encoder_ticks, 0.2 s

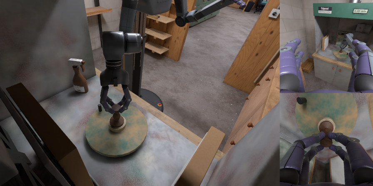R joints -1 11 43 113 10 -104 -91, 397 -666 161, 20 -17 -96, 61 79 -1, 6, tips 23 -12 174, 22 13 174, -22 17 175, -22 -18 175. L joints -1 28 5 131 -82 63 -132, 487 40 525, 34 -94 -7, -94 -34 5, 151, tips 22 88 176, 22 -88 176, -22 -88 176, -22 88 176. Torso joints 854. Camera 730 -941 641, -45 58 -68, 75 66 7
2036,2179,2538,3329,2164,865,1012,6,23,-12,174,22,13,174,-22,17,175,-22,-18,175,2034,2368,2102,3537,1110,2763,541,151,22,88,176,22,-88,176,-22,-88,176,-22,88,176,854

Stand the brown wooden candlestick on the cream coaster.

2034,2178,2538,3329,2163,867,1012,15,22,-22,175,22,21,175,-22,20,174,-22,-21,174,2033,2368,2102,3537,1110,2763,540,151,22,88,176,22,-88,176,-22,-88,176,-22,88,176,854
